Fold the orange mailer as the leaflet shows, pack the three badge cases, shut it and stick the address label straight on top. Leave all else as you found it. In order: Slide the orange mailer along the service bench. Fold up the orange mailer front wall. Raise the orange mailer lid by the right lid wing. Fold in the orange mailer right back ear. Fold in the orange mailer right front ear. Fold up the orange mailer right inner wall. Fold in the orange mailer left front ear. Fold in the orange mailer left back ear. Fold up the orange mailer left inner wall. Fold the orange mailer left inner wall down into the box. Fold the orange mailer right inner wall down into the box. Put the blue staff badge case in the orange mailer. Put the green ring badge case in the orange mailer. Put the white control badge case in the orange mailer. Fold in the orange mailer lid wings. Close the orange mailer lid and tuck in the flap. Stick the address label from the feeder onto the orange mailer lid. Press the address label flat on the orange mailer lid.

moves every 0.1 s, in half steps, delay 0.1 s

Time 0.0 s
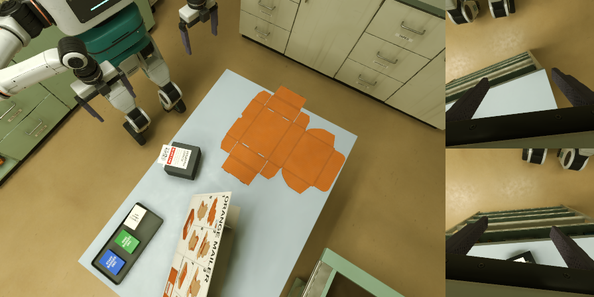C569 R405690363500600500572500569128e334634340 L478692437500600500572500569128e501633508

hold
B504500504
B515500515
B530501529
B543502541
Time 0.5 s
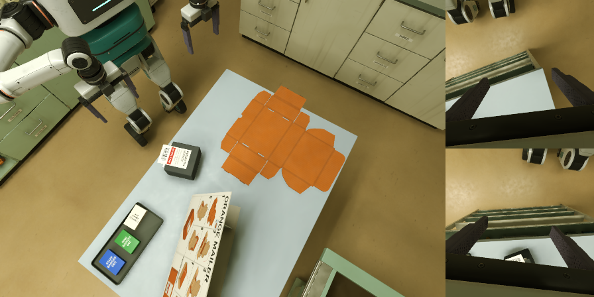C569 R411689361500600500570500571128e338634338 L481691437500600500570500572128e502633508

R506502499 B553502550
L502502501 B558502555
B558503556
L501500503 B554503552
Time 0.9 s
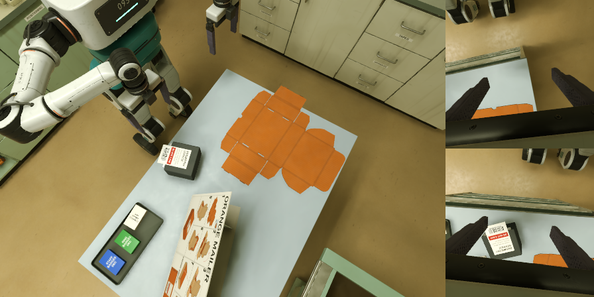C569 R444690352500600500558500581128e374634319 L503692438500600500558500581128e511633512

B547502545
B535501534
L498498499 B521501521
hold
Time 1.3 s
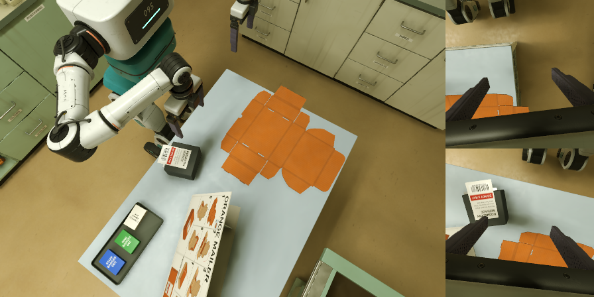C569 R473690350499600500548500588128e410634307 L520692442500600500547500588128e519633517

L496498500
hold
R499500497
hold
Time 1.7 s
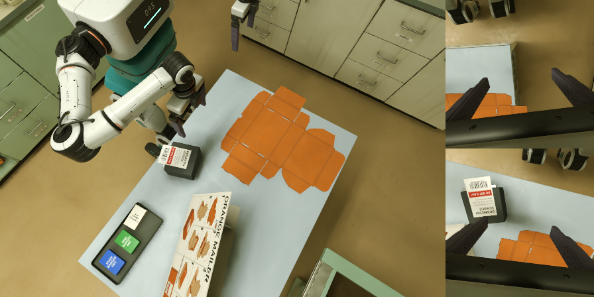C569 R473689350500600500547500588128e413634307 L519691443500600500547500588128e519633518

R500500500
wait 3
R500506500e500506500 L500506500e500506500
R500522500e500522500 L500522500e500522500
R500536500e500536500 L500536500e500536500
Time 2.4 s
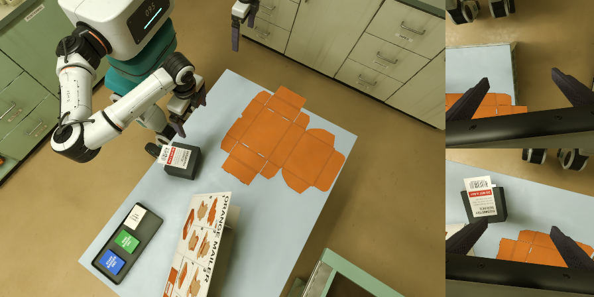C569 R473690350500600500547500588128e413634306 L520692443500600500547500588128e519633517

R500540500e500540500 L500540500e500540500
R500532500e500534500 L500532500e500534500
R500518500e500520500 L500518500e500520500
hold
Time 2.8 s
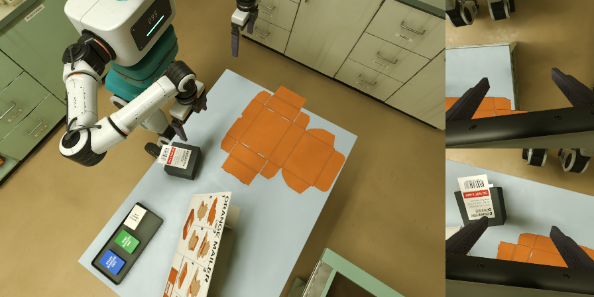C569 R473698350500600500547500588128e413642306 L520700443500600500547500588128e520641517

hold
R500500500
hold
R500502500500500500460 L500502500500500500460
R529512507508514503460 L515518476495516485460
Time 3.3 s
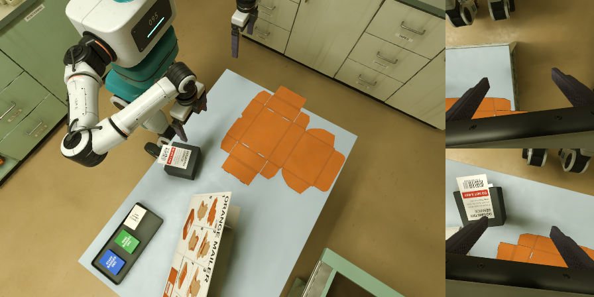C569 R473698350500600500547500588128e413643306 L520701443500600500547500588128e520642517

R571526515517532504460 L537542443487538465460
R599534520527550506460 L544554419481552455500
R602536522533562507460 L540550412478558453500
R601536524535568508460 L531540411475562453460
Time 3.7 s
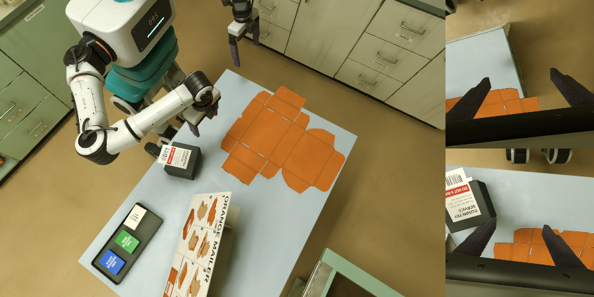C569 R489704353498599516570490571077e424648310 L527709430523596487570493571101e522647513

R602536522538570508460 L524534411472564454460e498532506
R604536523538570508460 L519528417473568452460
R602536522536570506473 L515520424476570449460
R604536523536572506500 L511512434479570447469
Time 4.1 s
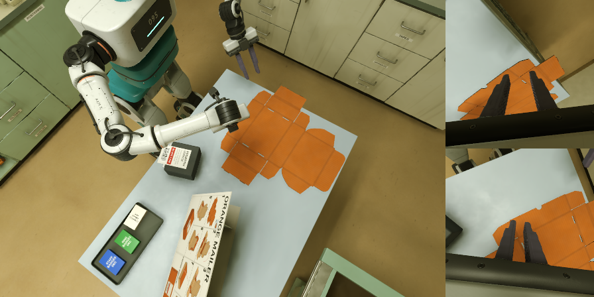C569 R508711357504592539594484529006e432654314 L531716413539582458589478539031e522652514

R605534522536572506500 L508504443483572442500
R602534522536572506500 L505498456488572438500
R602536522536570506500 L502494468491572433500
R603534521533560504500 L496492476495572430500
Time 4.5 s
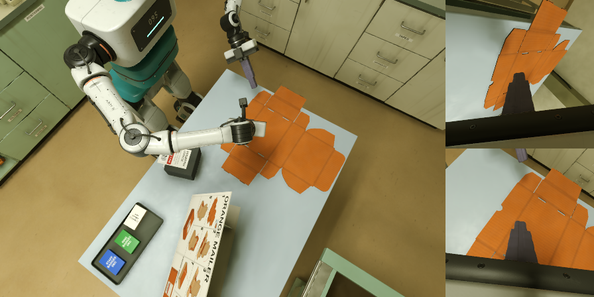C569 R530719362524580555596490474000e439663319 L533717401538558428581442496000e518659521

R603534521522544502500 L494492484499570428500
R573524516513526501500 L491494492501570427500
R532510509 L490498496504570427500
L488498497508570427500
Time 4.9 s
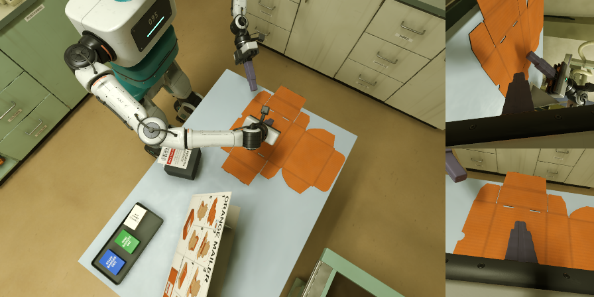C569 R549726366539571558582501443000e448670329 L531716397520541411529411466000e515661527

L487502499510570428500
L489504498512572432500
L489506498516572434500e523474460
Re498496496 L488506492518574438500
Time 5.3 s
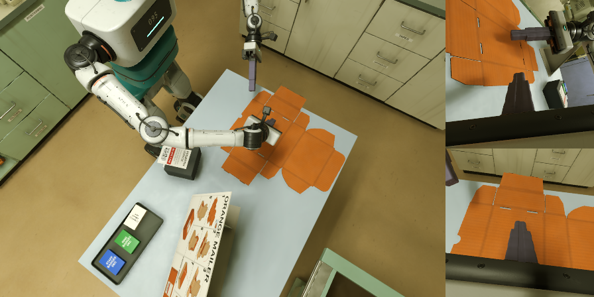C569 R550726366541571558582500442000e448671330 L529716396494543410459417463000e518656523

L485508490522574440500
L481508488524572444500
L477514488529570450500
L476518485535568453500
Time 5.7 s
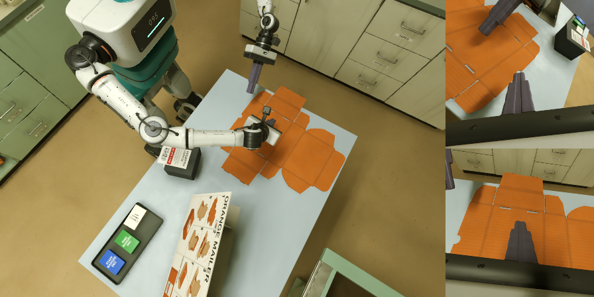C569 R550726366541571558582500442000e448670329 L526718395472564428413451490000e523648510

L475522487539566454500
L479524492542562453500
L484524495543558451500e480438371
L492520497543554451500e466440371
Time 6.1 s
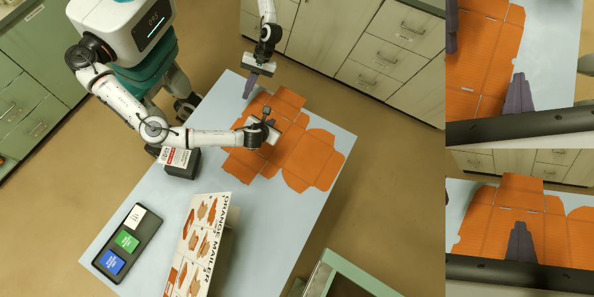C569 R550726366541571558582500442000e448670329 L521723392472590466406482528000e525636484

L501514498544550450500
L506508499531534463500
hold
hold
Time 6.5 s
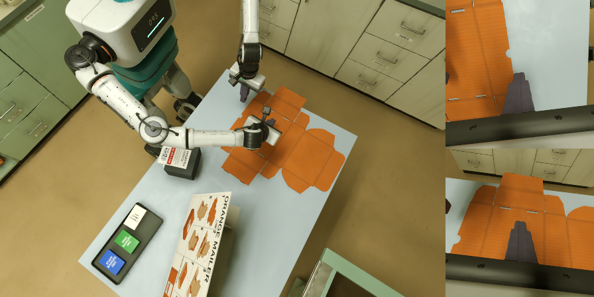C569 R550726366541571558582500442000e448670329 L521726391499600499418500557000e516626460

hold
hold
L498500499500500500500
R502510501 L500506500
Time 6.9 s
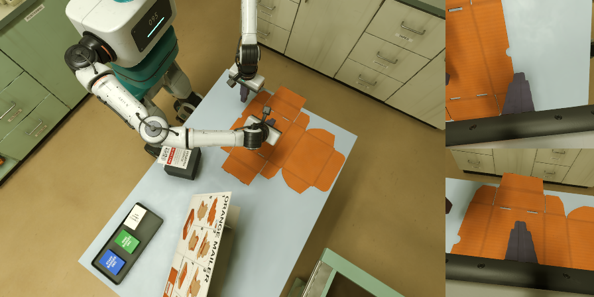C569 R550726366541571558582500442000e448670329 L521726392500600500418500558000e516626459

R502540504 L499524502
R503564507 L499542502
R501560506 L501550503
R501544503 L501544503
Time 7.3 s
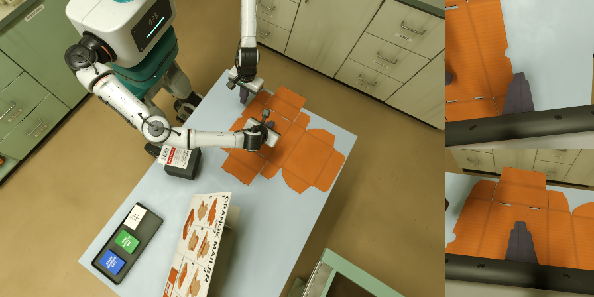C569 R550734367541571558582500442000e449674332 L521731392500600500418500558000e517628458

R498544499 L499526502
R496556500
R490558496
hold
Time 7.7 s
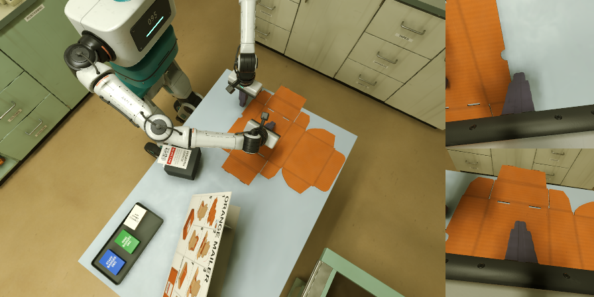C569 R552736368543568559581499442000e450676334 L521736392501600500418501558000e517631457

hold
hold
hold
hold
L507504497
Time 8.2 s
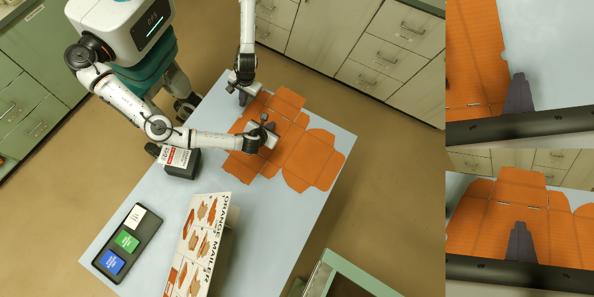C569 R552736368544567560581498442000e450677334 L520736392501600500418501558000e517632457

hold
L507504497
hold
hold
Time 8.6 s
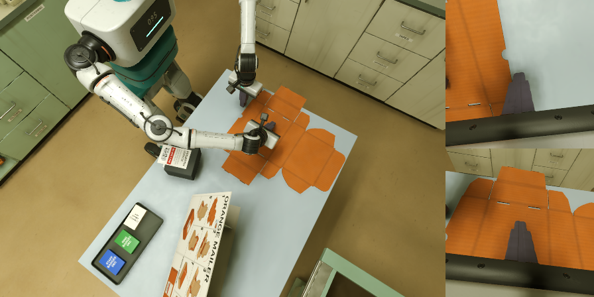C569 R552736368544567560581498442000e450677334 L521736392501600500418501558000e518632457

hold
L504508498
L504512498
L504514498e506518502
L505512496e508522505
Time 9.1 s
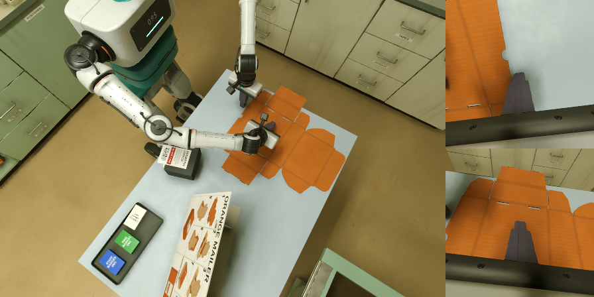C569 R552736368544567560581499442000e450677334 L521738392501600500418501558000e518633457

L513510491
L519504489
L518500490
L509492494
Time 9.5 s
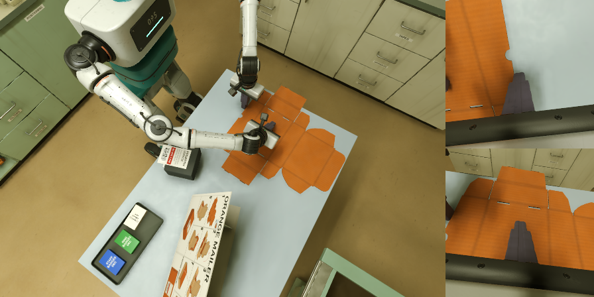C569 R552736368544567560581498442000e449677334 L523738391500600500418500558000e519636457

L512484493
L513478491
L515474491
L520472487
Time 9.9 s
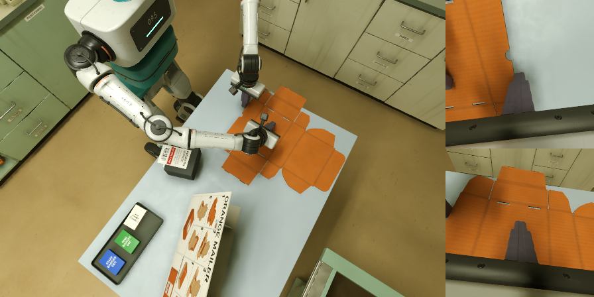C569 R552736368544567560581499442000e449677334 L523735391500600501418499558000e518635457

L525470483
L532470480
L537472476
L541480474
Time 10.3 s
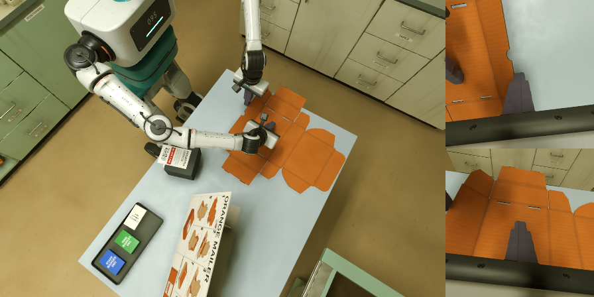C569 R552736368544567560581498442000e449677334 L526728389499600501418499558000e518634457

L541492474
L538504474
L541514474
L543520473
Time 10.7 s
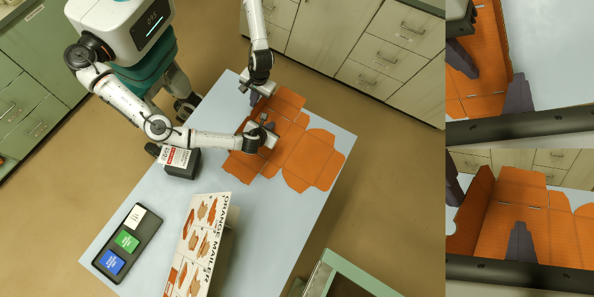C569 R552736368544567560581498442000e450677334 L531725384500600500418499558000e517635454

L541518474
L537516476
L532516480
L524520485
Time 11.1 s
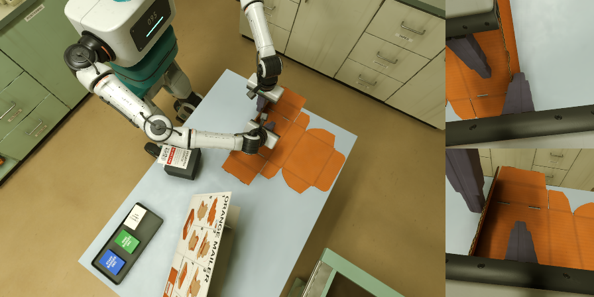C569 R552736368544567560581498442000e450677334 L538727380500600500418500558000e515640449

L519518489
L510514495
L485496512
L463476529499500497540
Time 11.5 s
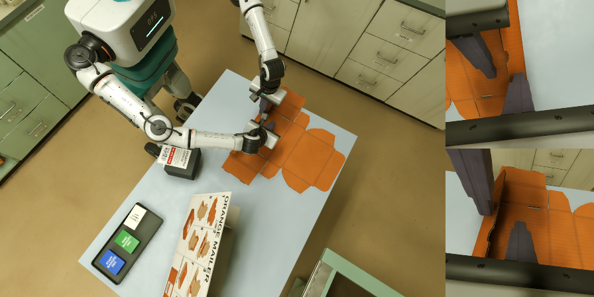C569 R552736368544567560581499442000e450677334 L540728379500600500418500558000e514643446

L467470526491500485540e511420561
L483474515479500470540
L490478508475500465540
L491484506475500468523e489440540
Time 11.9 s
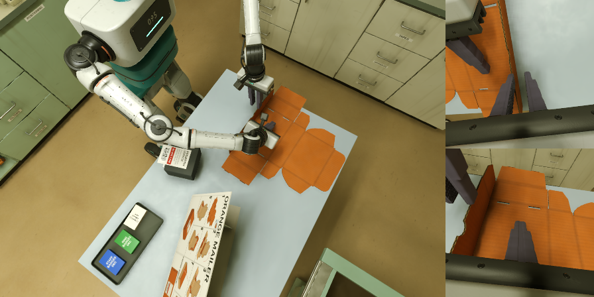C569 R552736368544567560581499442000e450677334 L533722384516598489420520557032e516628458

L500512500484500480500e500486519
L510538492e509524496
L517552487e511538486
L517548487502500501460e511540486
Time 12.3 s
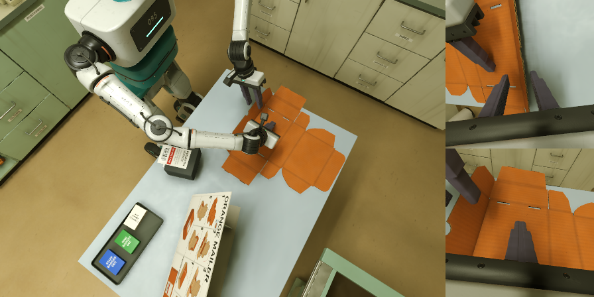C569 R552736368544567560581499442000e449677334 L533725383529594480423535554044e516623462

L512532493502500501460e509528494
L507514497500500500460
hold
hold
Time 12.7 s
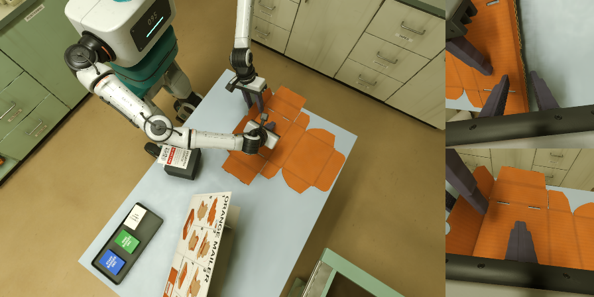C569 R552736368544567560581499442000e449677334 L534730382529594480424535554036e518629460

L506504499501500503475
hold
hold
R487552494
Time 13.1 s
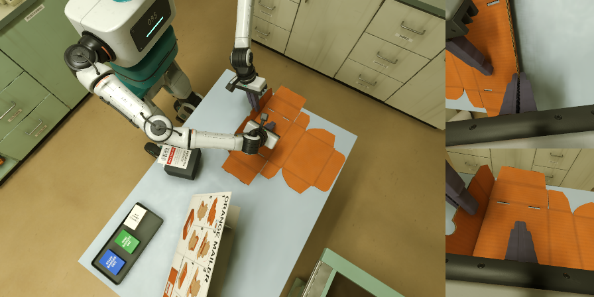C569 R552736368544567560581499442000e449677334 L535729382528594480423535554003e518629460

R487522494
R486492500 L501506503
R477486525 L482506524
R463486550 L461506551e512496541
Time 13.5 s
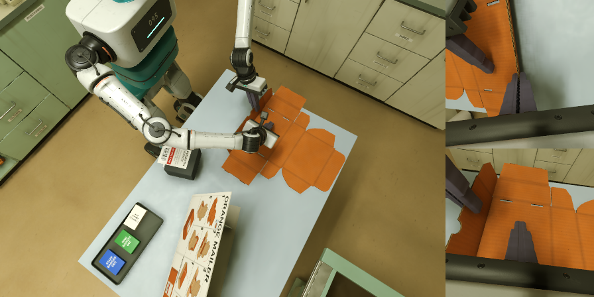C569 R550735368541570558581500442000e448676332 L534729383528594480423535554003e518628461

R444496566 L442506569e514496552
R437498573 L437506576
R440500571 L439506570
R451500559 L447504561502500504527
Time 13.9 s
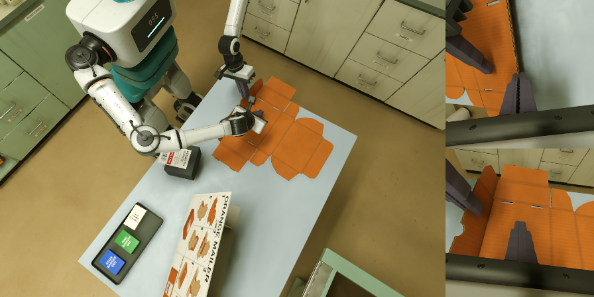C569 R538734383541571557581500442000e440674323 L523729397529593479424536554003e519625470

R471500534 L469504537
hold
R500502500
L498504499
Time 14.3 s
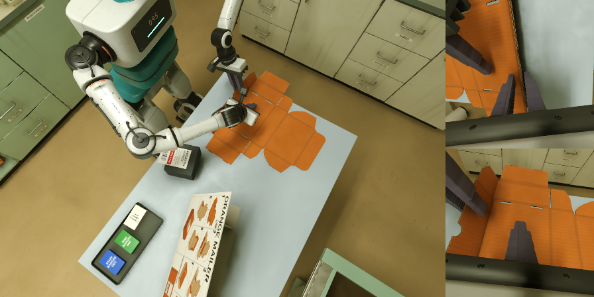C569 R533733389541571558581500442000e437673320 L518730404528594480423535554029e520623475

hold
R500500496500504500500
R502494463500528500500e476472475
R501484427498552499500 L499496502
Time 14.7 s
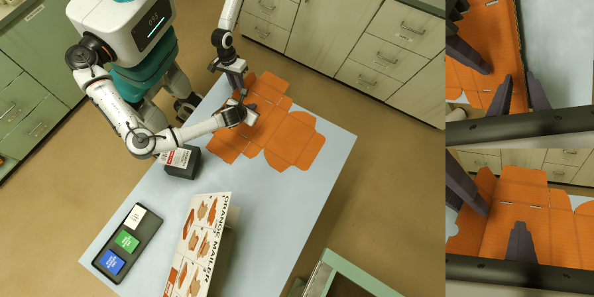C569 R533733388543571556579500439000e437673320 L518730404528594480423534554030e520624475

R499476416500562500500e452452460 L488466507
R498478421502560501500e456486472 L480430513500500500470
R502478418502562501500e462508481 L506432494489498498500
R505478411500568500500e470518488 L553460458476496497500
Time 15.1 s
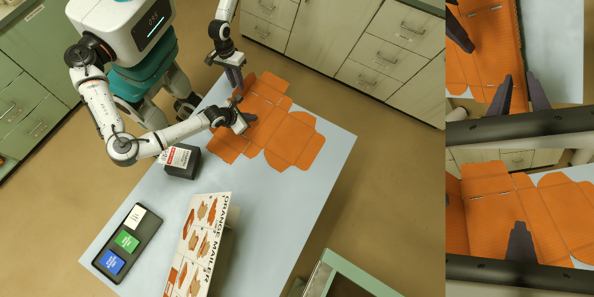C569 R533729370563571532545500411000e428665313 L515720405528594479423535554030e518619478

R505476406500570500500e484512495 L585486431466494497500
R504476405500572500500 L593502422462494497500
R504476405500572500500 L589510419462494497500e521552504
R504478408501570498500 L589512419463494495500e521556497
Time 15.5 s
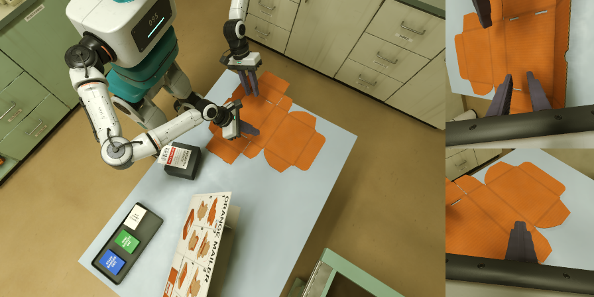C569 R533723350570571496494500400000e423667311 L533717390531586459422548540030e521624484

R508482406498570499500 L590514418461494494500e521568492
R511492408500570500500 L590516418461494494500e520580487
R522510414500552500500 L588524421465496495500e515582476
R533536426500524500500 L586532424473498497500
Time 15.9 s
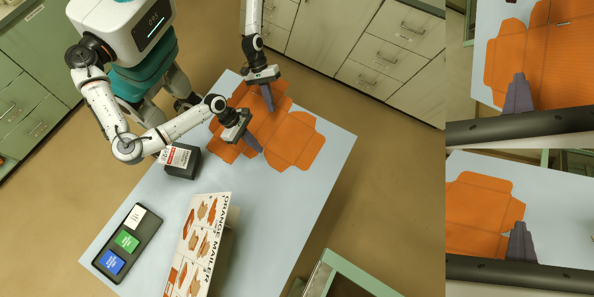C569 R535720330560571463447501416000e430668315 L552720373536571439422559522000e525637482

R541554439 L585548431484498499500
R546564451 L583564441
R535552468 L559564459497500498500
R516526489 L527550479
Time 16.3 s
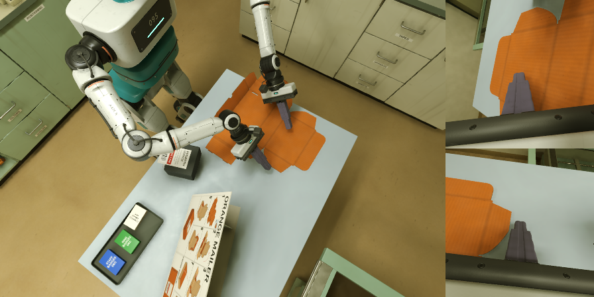C569 R544732317557571459441500419000e435673319 L570731359537564433422561516000e524650469

R504504500498498499500 L505542496
L500540500
L499546502
R503506499
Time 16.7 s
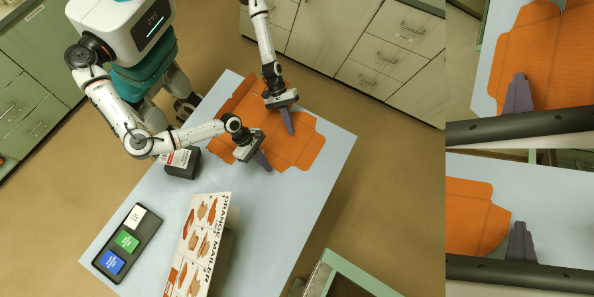C569 R545733316558570459442500419000e436674320 L571736358538562431423563514000e523657465

hold
hold
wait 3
R508508495
R508510495
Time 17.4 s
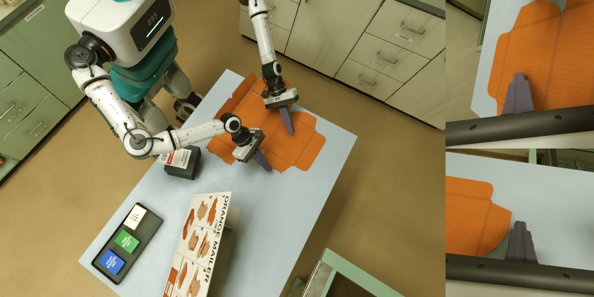C569 R545733317558570459442500419000e436674320 L571736358538561431424563514000e524658465

hold
hold
hold
R507512500
R509518501
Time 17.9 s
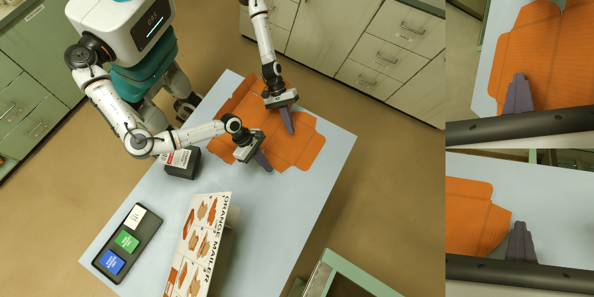C569 R545733316558570459442500419000e436674320 L571736358538561431424563514000e524658465

R511522502
R511522502
R513516509
R515508514
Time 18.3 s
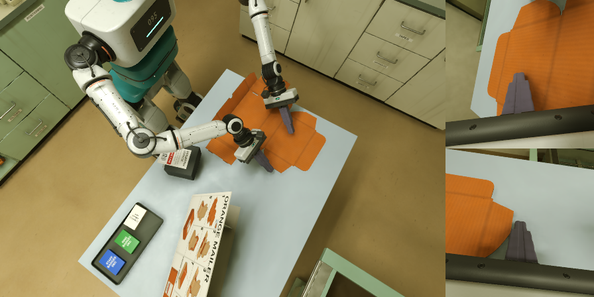C569 R546736317558570459442500419000e438676322 L571736358538561431424563514000e524658465

R513502509
R511496505
R511488505 L497546501
R512482508
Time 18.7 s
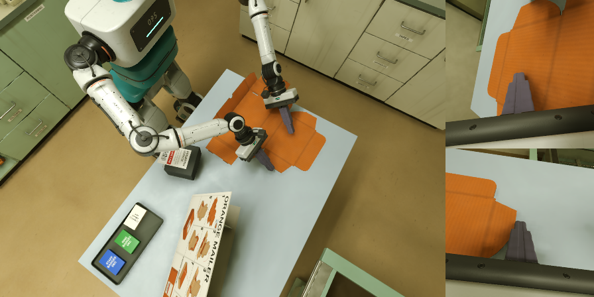C569 R547736318557571458441499419000e439676323 L571736358538561431424563514000e524658465

R514480511
R516478512
R520478517
R524478522
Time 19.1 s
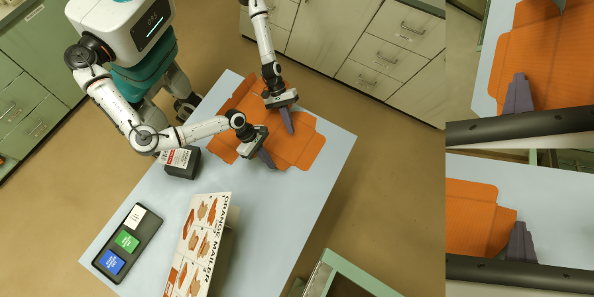C569 R548731319557571458441499419000e440674323 L571736358538561431424563514000e524658466

R526482526
R528486530
R532490535
R527496529506498499500 L497540501
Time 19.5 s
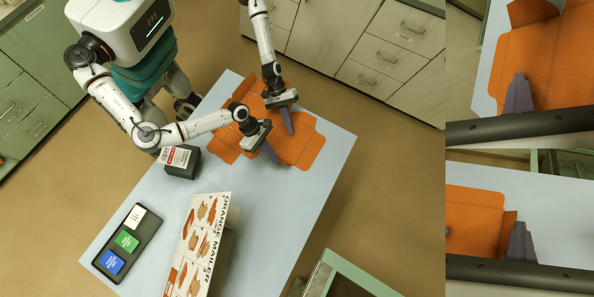C569 R551725323557570458441499419000e443672325 L571736358538561431424563514000e523659465

R491502487518500490500e462498466 L497514501
R454502445530500479522e406504424 L495486504506500506540
R455500448532498480500 L485480516504504509500
R476496478526498486500 L473482528501510513500e506462525
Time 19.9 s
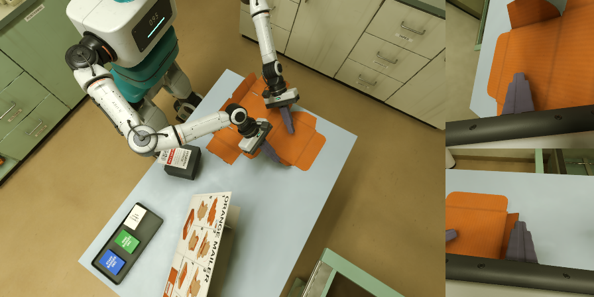C569 R549724321562570466442513420000e436671319 L572735358537563432422561515000e524654465

R490500496523496491500 L472494537501512517500
R492502495523496491500 L469496534500512519500
R490504494529496488500 L456494543499516523500
R486510496540494483500 L443492563500522531500
